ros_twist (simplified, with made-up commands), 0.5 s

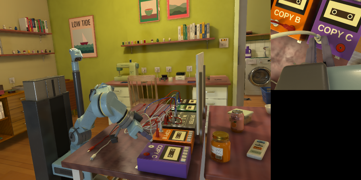R 627 -325 92, 63 37 -68, 51 -86 -1, 11. Base. Camera 853 -972 392, -37 91 -19, 93 36 -7

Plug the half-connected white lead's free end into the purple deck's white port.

twist: {linear: {x: 0.000, y: -0.002, z: -0.041}, angular: {x: 0.00, y: 0.01, z: 0.00}}
gripper: {position: 0.000}
cmd_vel: {linear: {x: 0.000, y: 0.000}, angular: {z: 0.000}}
